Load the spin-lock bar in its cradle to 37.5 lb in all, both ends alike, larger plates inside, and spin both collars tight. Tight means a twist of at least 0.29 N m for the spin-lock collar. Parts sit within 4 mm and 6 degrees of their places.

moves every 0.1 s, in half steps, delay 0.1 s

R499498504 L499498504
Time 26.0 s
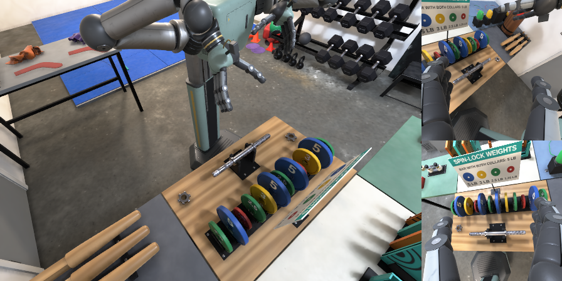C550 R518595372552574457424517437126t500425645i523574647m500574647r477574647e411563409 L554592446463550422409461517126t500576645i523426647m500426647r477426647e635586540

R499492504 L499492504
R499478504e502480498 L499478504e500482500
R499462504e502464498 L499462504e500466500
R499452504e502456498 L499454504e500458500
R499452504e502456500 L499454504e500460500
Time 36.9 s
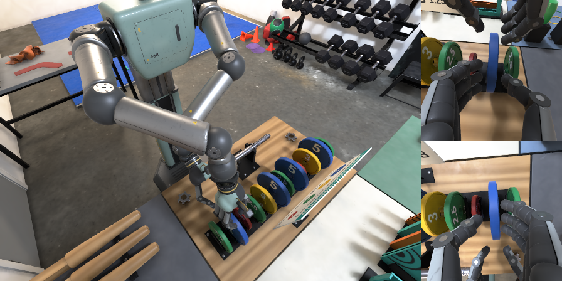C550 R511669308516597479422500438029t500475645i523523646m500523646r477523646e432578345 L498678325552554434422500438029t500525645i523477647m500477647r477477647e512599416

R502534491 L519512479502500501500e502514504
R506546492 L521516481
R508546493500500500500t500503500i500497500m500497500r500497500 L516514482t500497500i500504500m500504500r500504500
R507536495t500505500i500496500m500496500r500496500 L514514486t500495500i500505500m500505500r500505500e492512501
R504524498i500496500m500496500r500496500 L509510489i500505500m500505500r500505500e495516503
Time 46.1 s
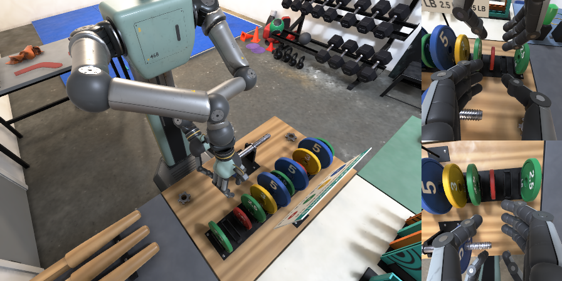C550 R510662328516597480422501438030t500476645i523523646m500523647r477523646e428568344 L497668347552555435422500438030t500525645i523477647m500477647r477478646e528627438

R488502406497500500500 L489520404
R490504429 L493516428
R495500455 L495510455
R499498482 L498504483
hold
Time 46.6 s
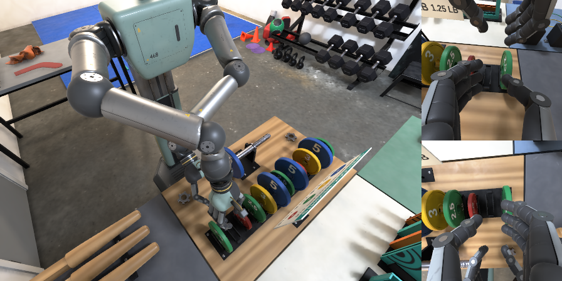C550 R507664306516597480422500438030t500476645i523523646m500523647r477523646e428570344 L495673324553555435422500437030t500525645i523477647m500477647r477478646e517610422

L502498504
hold
hold
hold
R501498506 L501498506
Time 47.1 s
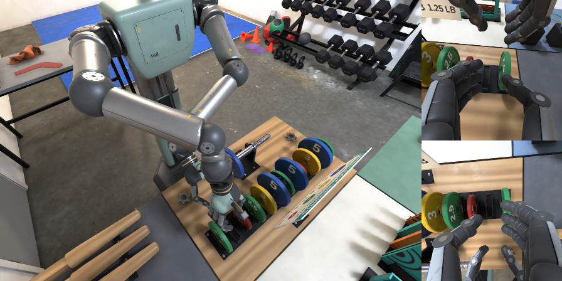C550 R507664305516597480422500438030t500476645i523523646m500523647r477523646e429570344 L495673323552555434422500438030t500525645i523477647m500477647r477478646e516610421

R503498510 L502498507
hold
hold
R499498502
hold
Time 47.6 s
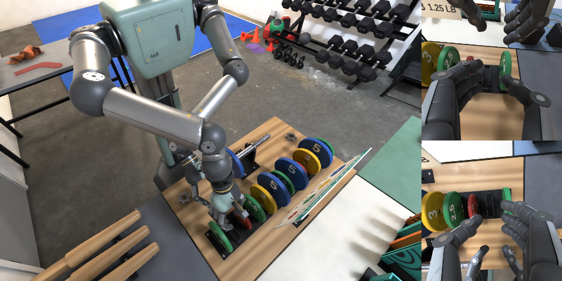C550 R507664306516597480422500438030t500476645i523523646m500523647r477523646e429570344 L495673323552555434422500438030t500525645i523477647m500477647r477478646e517610422

B500502500
B500508500
B500518500
B500530500
B500540500
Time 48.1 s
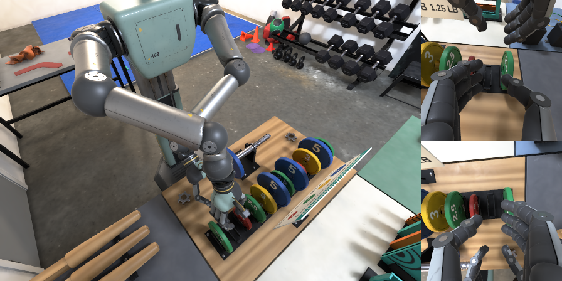C550 R509664307516597480421500438030t500476645i523523646m500523647r477523646e432570347 L497673325552555435422500438030t500525645i523477647m500477647r477478646e520610424

B500548500
B501555500
B501561500
B500564500
B500566500
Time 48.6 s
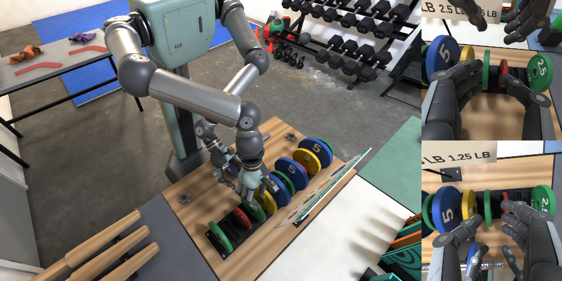C550 R532664325516597480422500438030t500476645i523523646m500523647r477523646e454570363 L519673342552555434422500438030t500525645i523477647m500477647r477478646e542610441

B501566500
B501564500
B500560500
B500554500
B500547500
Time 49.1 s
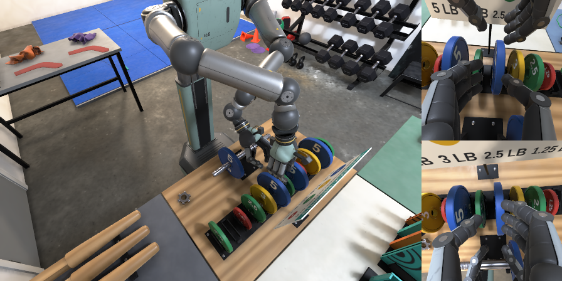C550 R560664347516597480421500438030t500476645i523523646m500523647r477523646e481570385 L548673364552555434422499438030t500525645i523477647m500477647r477478646e569610462

B500537500
B500527500
B501517500
B501507500
hold
